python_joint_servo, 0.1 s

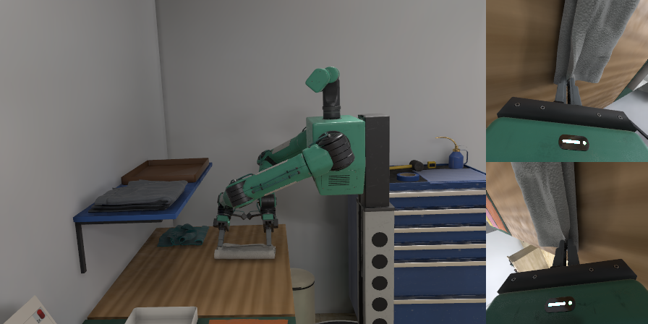R joints 60 43 -110 123 45 -31 93, 339 -32 34, 0 65 -76, -1 -76 -65, 4. L joints 67 -6 -102 67 -122 102 76, 560 -39 35, 14 53 -84, 0 84 54, 4. Torso joints 685. Base. Camera 307 1869 753, 7 -98 -18, -100 -6 -5
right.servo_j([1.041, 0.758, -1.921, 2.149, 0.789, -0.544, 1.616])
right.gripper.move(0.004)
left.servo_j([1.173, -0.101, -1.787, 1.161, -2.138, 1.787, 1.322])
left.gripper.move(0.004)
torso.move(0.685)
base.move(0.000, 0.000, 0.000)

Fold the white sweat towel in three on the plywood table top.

right.servo_j([1.042, 0.759, -1.922, 2.149, 0.791, -0.543, 1.615])
right.gripper.move(0.024)
left.servo_j([1.174, -0.101, -1.789, 1.165, -2.141, 1.789, 1.329])
left.gripper.move(0.024)
